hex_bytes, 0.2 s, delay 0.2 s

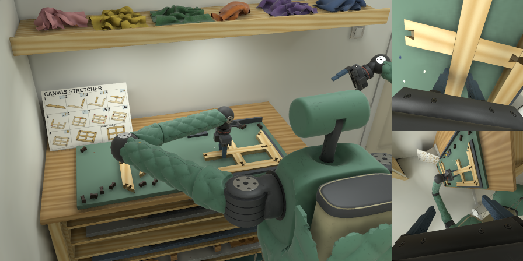R 652 807 1592, -84 50 -19, 51 86 3, 110. L 133 1123 1528, 0 100 0, 24 0 -97, 39. Base. Camera 1168, 0 55 84, 100 0 0

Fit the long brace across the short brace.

8008008008008008000007FF7FF80480080080088B800800800
